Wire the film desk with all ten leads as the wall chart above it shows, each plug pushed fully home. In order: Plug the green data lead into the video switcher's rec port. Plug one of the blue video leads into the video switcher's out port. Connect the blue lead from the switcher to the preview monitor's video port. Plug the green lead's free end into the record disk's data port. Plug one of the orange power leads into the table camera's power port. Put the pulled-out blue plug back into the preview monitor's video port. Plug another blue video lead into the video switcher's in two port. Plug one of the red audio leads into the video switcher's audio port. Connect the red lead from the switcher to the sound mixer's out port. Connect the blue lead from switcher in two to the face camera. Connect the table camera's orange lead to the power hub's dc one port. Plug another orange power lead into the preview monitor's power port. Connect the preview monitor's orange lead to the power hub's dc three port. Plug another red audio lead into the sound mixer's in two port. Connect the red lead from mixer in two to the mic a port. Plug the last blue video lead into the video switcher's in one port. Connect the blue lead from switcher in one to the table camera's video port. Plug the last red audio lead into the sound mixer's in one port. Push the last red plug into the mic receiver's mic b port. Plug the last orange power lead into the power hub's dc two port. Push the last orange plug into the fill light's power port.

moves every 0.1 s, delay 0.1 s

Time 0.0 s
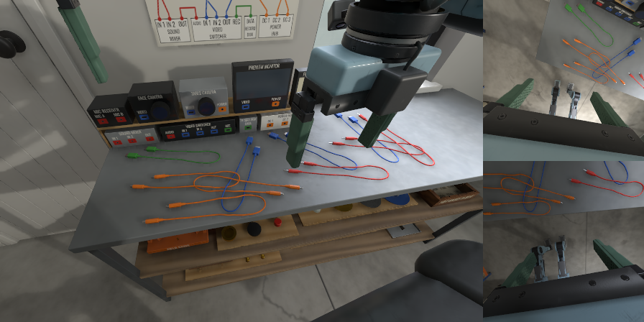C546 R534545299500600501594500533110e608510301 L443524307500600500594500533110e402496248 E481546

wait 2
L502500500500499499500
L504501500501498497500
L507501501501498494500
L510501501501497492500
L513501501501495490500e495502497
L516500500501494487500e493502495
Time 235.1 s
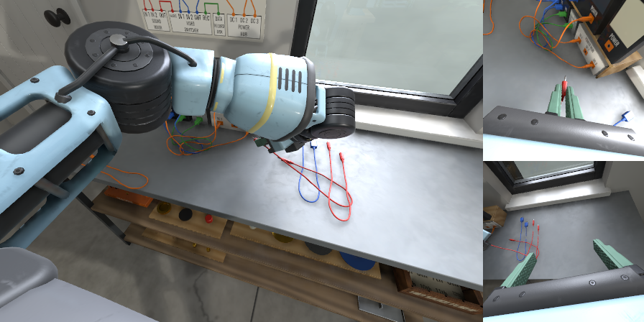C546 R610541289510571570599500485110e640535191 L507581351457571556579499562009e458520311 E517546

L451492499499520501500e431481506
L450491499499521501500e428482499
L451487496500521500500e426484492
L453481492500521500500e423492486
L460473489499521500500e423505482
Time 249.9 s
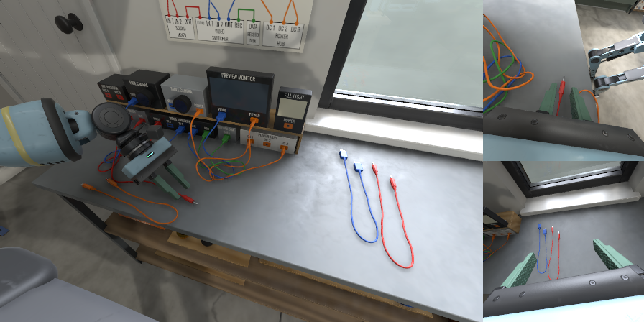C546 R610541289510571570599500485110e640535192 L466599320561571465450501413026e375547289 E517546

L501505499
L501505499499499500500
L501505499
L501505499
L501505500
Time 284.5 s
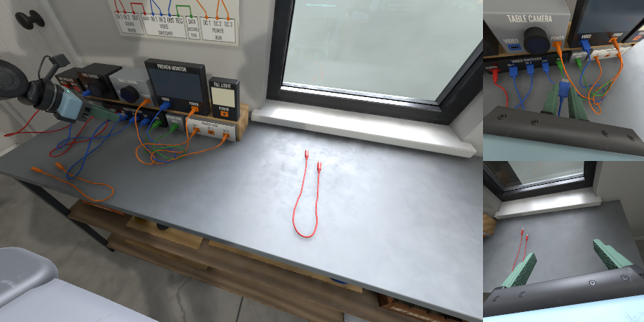C546 R610541289510571570599500485110e640535192 L404577377538571559584500446019e362542271 E517546

L468499536500475500500e508499516
L478502537500481500500
L489506536500487501500
L498506530500493501500
L503506521
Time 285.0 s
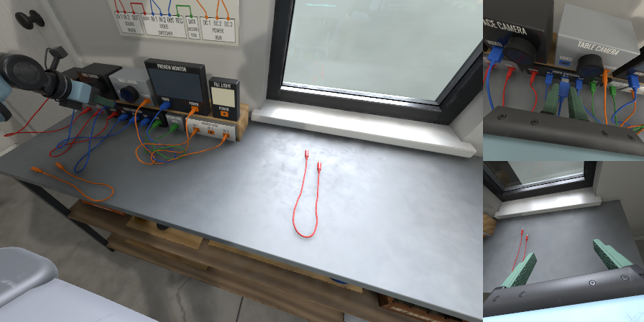C546 R610541289510571570599500485110e640535191 L396579395521572567595500470019e369543282 E517546

L503504511501499500500
hold
hold
L501500500
hold
L501500501
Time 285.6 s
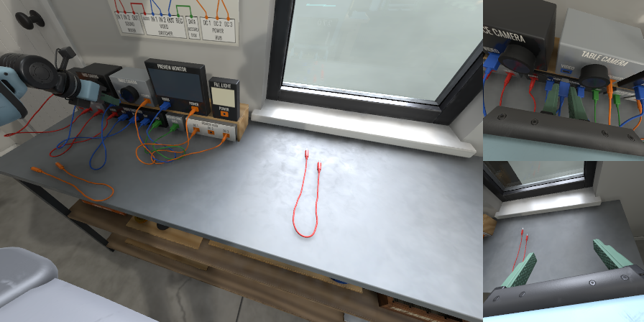C546 R610541289510571570599500485110e640535192 L397579397521571567596500471019e371543284 E517546

L500500503
L501499505499500500500
L501499505
L502499505
L502500505
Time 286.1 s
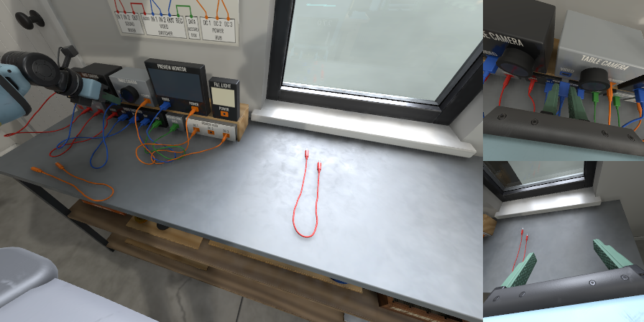C546 R610541289510571570599500485110e640535192 L397579399521572567596500471019e373544287 E517546

L502500505
L501500506
L501500506
L502501505
L502501506
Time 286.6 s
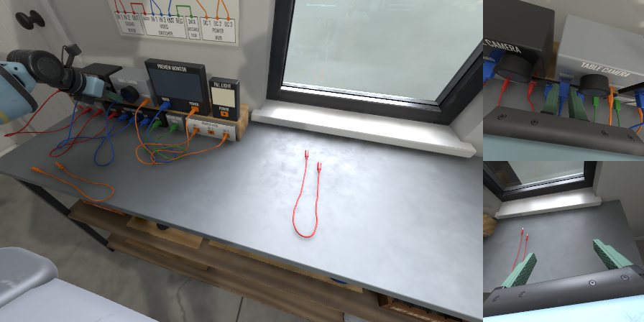C546 R610541289510571570599500485110e640535192 L398579402521572567596500471019e375544289 E517546

L503501508
L503501509
L504501510
L504501510
L500501501500500500500
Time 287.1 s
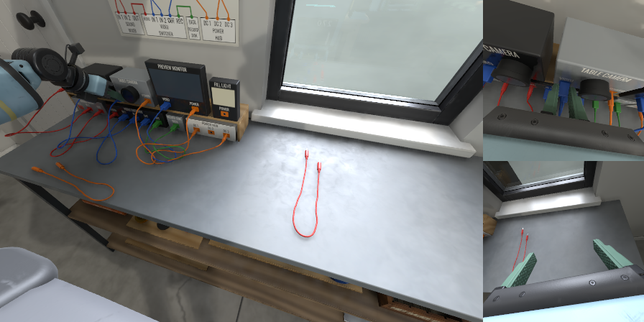C546 R610541289510571570599500485110e640535192 L399579404520573566596500471019e378544292 E517546

L500501501501500500500
L501501501
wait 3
L500500500500500500500
hold
hold
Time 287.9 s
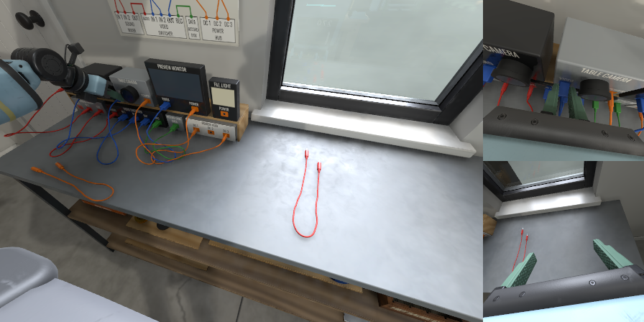C546 R610541289510571570599500485110e640535192 L398579403520572566596500471019e377544291 E517546

hold
L500500500500500500510
L500500500500500500508
hold
L500492492501501500500
L499482482
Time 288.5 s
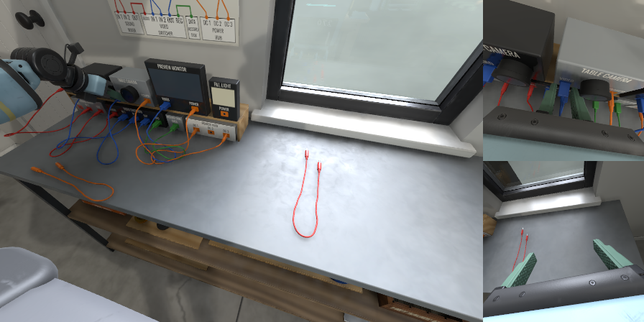C546 R610541289510571570599500485110e640535191 L398578402520572566596500471026e375544289 E517546

L510474473501500500500
L527473468
L541480472
L552490479
L558497483
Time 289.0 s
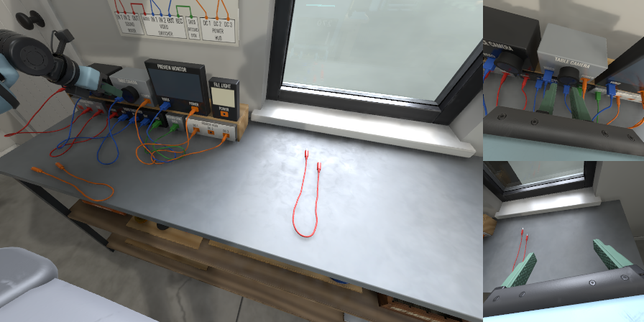C546 R610541289510571570599500485110e640535192 L414567388520571567596501471027e370541283 E517546

L561499484500500500500e511499514
L561499485e515498518
L560499486e519499521
L560499486
L560499485
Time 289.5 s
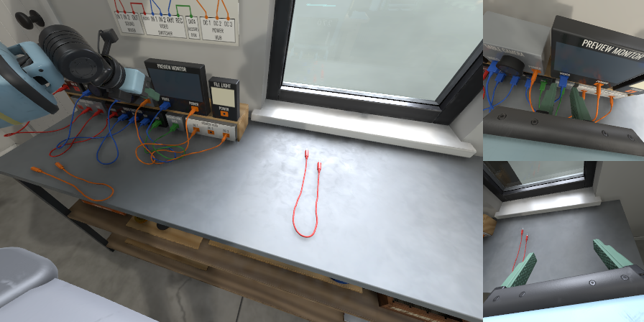C546 R610541289510571570599500485110e640535192 L444567381520571567596501471027e379541293 E517546

L560499485
L559499486500499499500e534499526
L559499486e537498525
L560499485501500500500e541498524
L561499485e546498523
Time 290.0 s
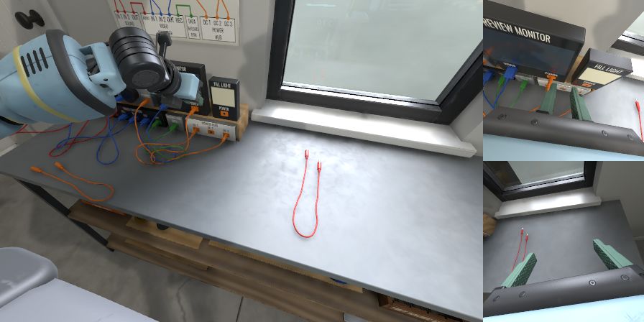C546 R610541289510571570599500485110e640535192 L480566372520571568596500472027e398541307 E517546

L559499486e547498520
L559499486e549498517
L560499486e552498514
L560499485e557498511
L560499485500499500500e558497507
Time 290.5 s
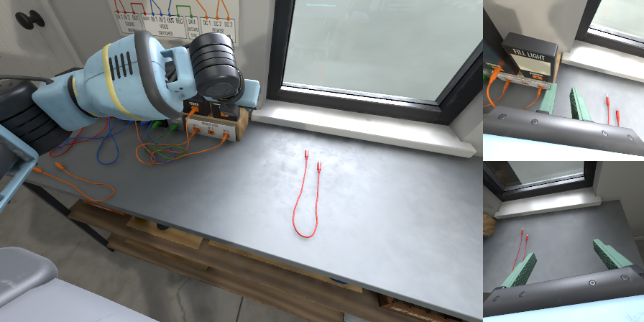C546 R610541289510571570599500485110e640535192 L509566365519571568596500472027e426540315 E517546

L560499485e557496502
L560500486e557497497
L558508487e555501494
L555520488501500500500e552509490
L542535493e539516490
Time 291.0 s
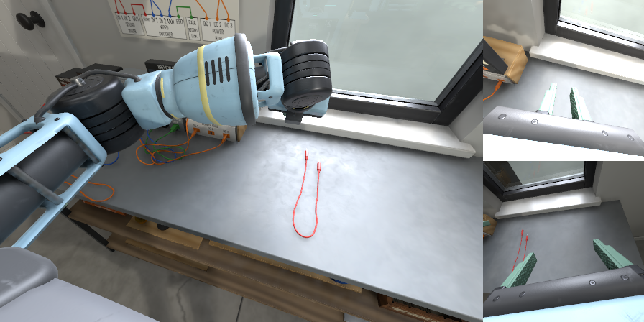C546 R610541289510571570599500485110e640535192 L541568358519571568596501473027e457540313 E517546

L529547497e525523491
L514554501e512528494
L505549503e504525496
L500541504e500521497
L500531503e500516497
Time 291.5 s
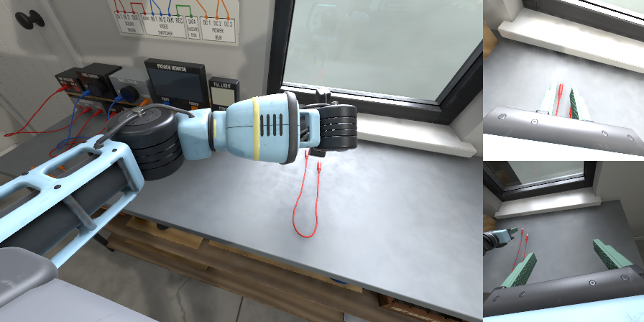C546 R610541289510571570599500485110e640535192 L552592357518570569596501473027e465552310 E517546

L500518501
L500507500
hold
hold
L500500501
L501502502499500499500
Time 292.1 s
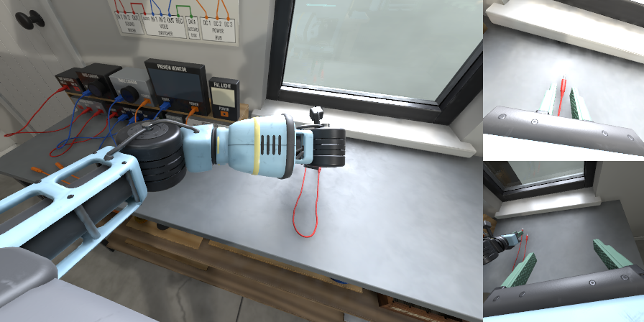C546 R610541289510571570599500485110e640535192 L552599358519570569596501473027e465555309 E517546

L501504503499499499500
L501504503499499500500
L501504502
L501505501
L500506501
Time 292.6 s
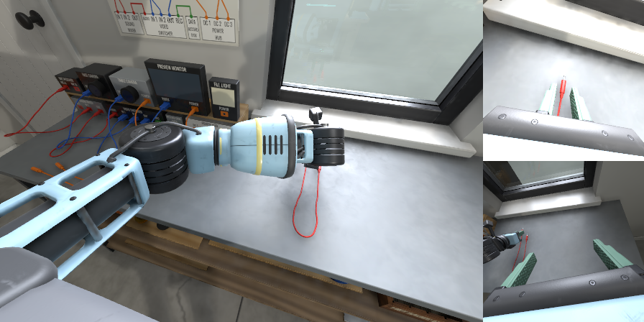C546 R610541289510571570599500485110e640535192 L552601359519571568597500474027e467556309 E517546

L500505502
L500505502
L501504503
L501504503
L501504503
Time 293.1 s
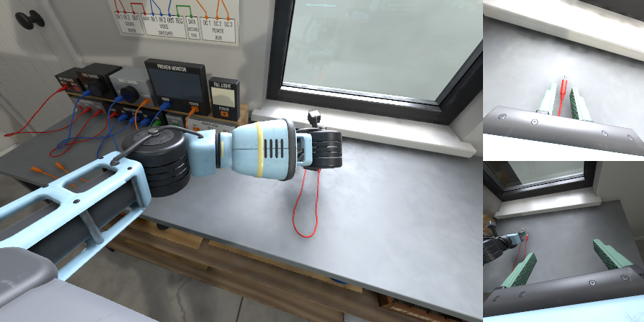C546 R610541289510571570599500485110e640535192 L553604360518571568597500474027e467557308 E517546

L501504503
L501504504
L500500500
hold
hold
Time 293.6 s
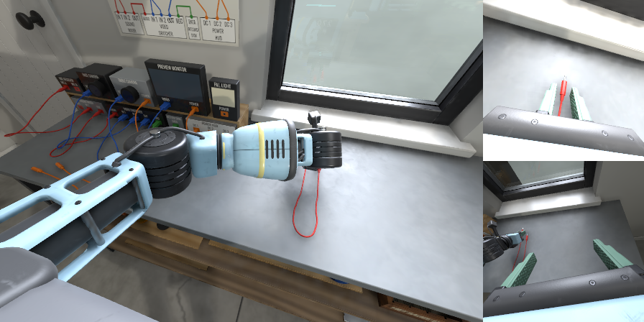C546 R610541289510571570599500485110e640535192 L553604360518571568597500474027e468558308 E517546

hold
hold
hold
L500500500500500500473
hold
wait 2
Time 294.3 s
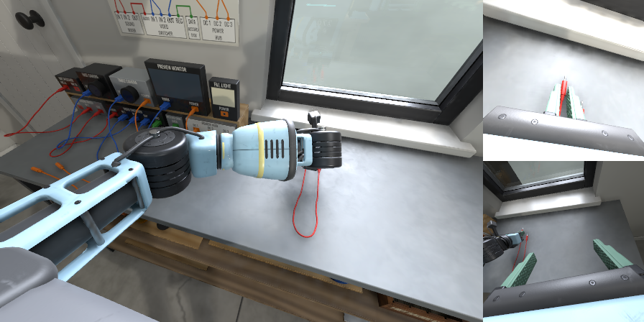C546 R610541289510571570599500485110e640535192 L553604360518571568597500474009e468558308 E517546

L500497499
L499485497
L498472495
L495462492500501500500
L492457489e487478508
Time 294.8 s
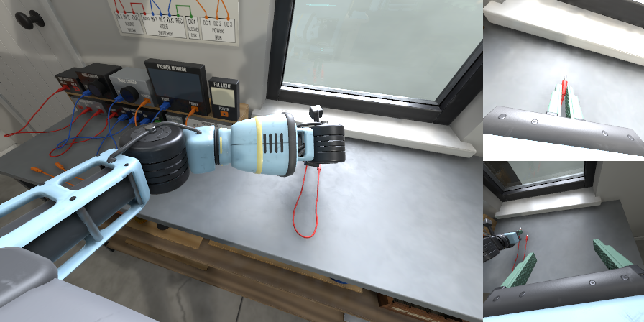C546 R610541289510571570599500485110e640535192 L552593358519571568596500473009e465553310 E517546

L488454486500502500500e483475509
L484453483500504500500e479476509
L480455481500505500500e475478508
L477457479500506500500
L476459477499507501500
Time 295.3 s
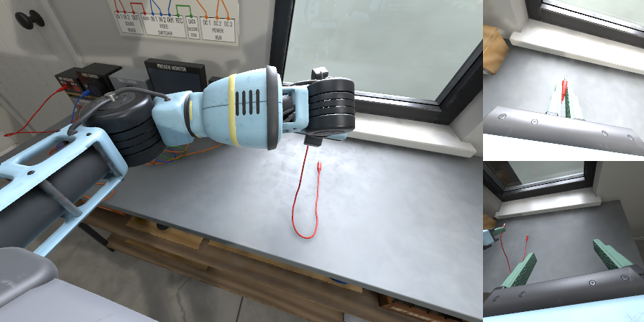C546 R610541289510571570599500485110e640535192 L543569348525570567594499466009e453541314 E517546

L474460476499507501500
L474460476500507500500e471481503
L474460476500507500500e474479501
L474460476500507500500e476478499
L474460476500507501500
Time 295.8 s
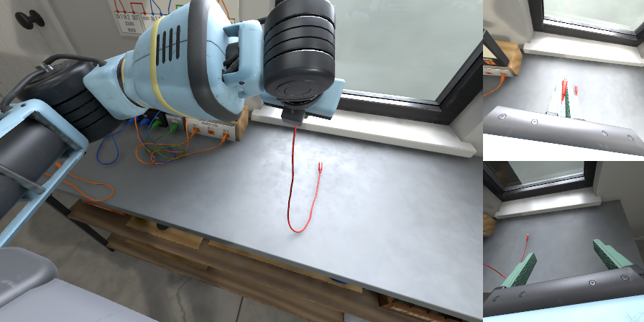C546 R610541289510571570599500485110e640535192 L529547335533570563589500454009e438531316 E517546

L474461476499507501500
L474461477499507500500
L474460477500507500500
L475462477500507500500
L478466479500506500500
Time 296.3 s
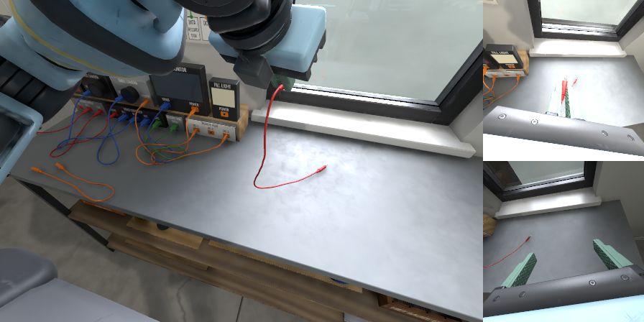C546 R610541290510571570599500485110e640535191 L515526323541570558582500442009e427522314 E517546

L481471482499505501500e485481493
L485477487499504501500e484480492
L490484491500503500500
L496492495
L499498499
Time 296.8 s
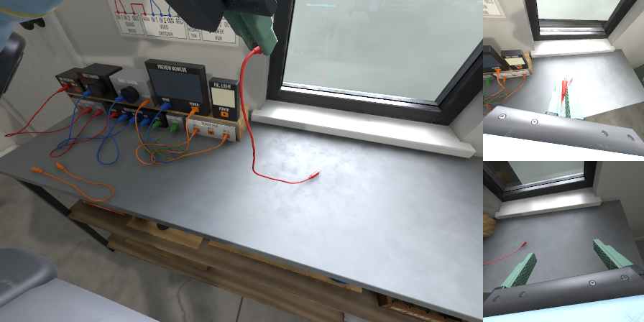C546 R610541290510571570599500485110e640535192 L508515316545571555578500437009e421514311 E517546

hold
hold
hold
hold
hold
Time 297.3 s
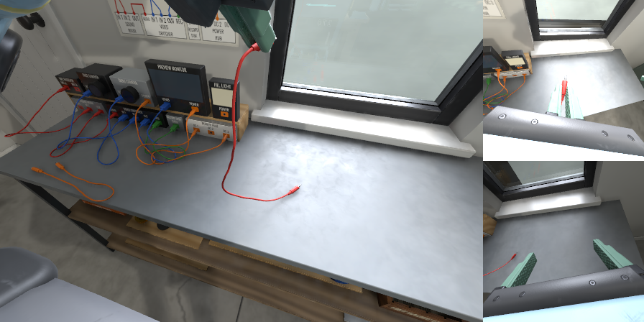C546 R610541289510571570599500485110e640535191 L508515316545571555578500437009e421514311 E517546

hold
B500504500
B500509500
B500515500
B501520500
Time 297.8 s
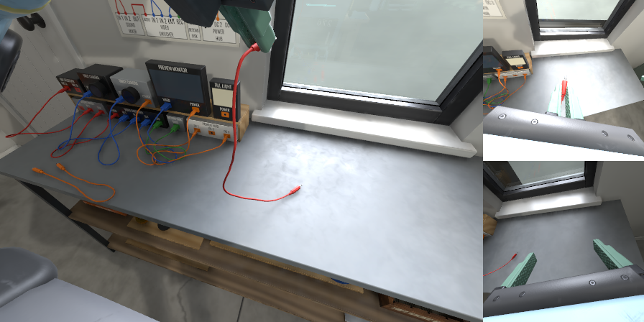C546 R610542290510571570599500485110e639535192 L508515316545571555578500437009e420514311 E517546

B501524499
B500528499
B500532499
B501534500
B501536500
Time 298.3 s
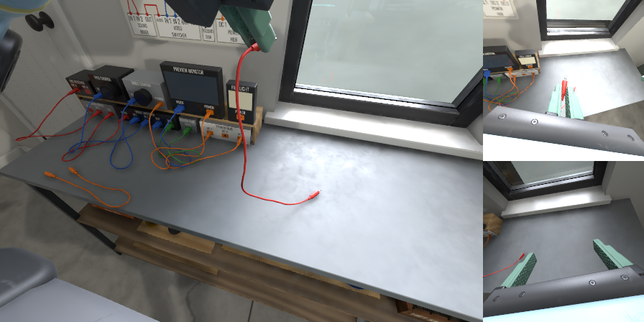C546 R610541290510571570599500485110e638535192 L508515316545571555578500437009e419514311 E517546

B501536500
B501536499
B501535499
B500533499
B500530500
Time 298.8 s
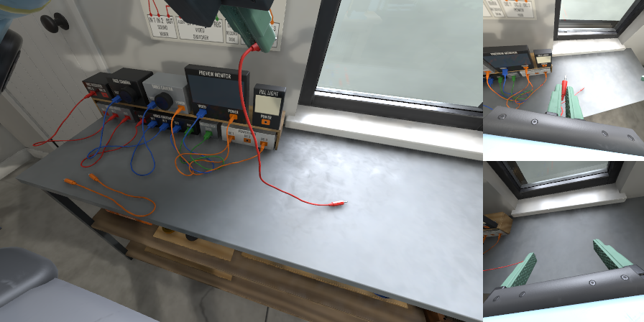C546 R610541289510571570599500485110e639535192 L508515316545571555578500437009e420514311 E517546

B500526500
B501522500
B501518499
B500512499
B500507500
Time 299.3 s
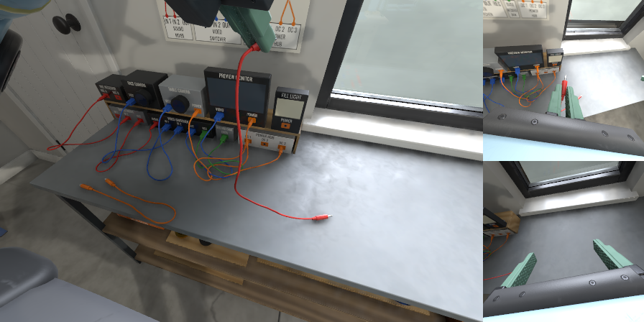C546 R610541289510571570599500485110e640535191 L508515316545571555578500437009e421514311 E517546

hold
hold
hold
hold
hold
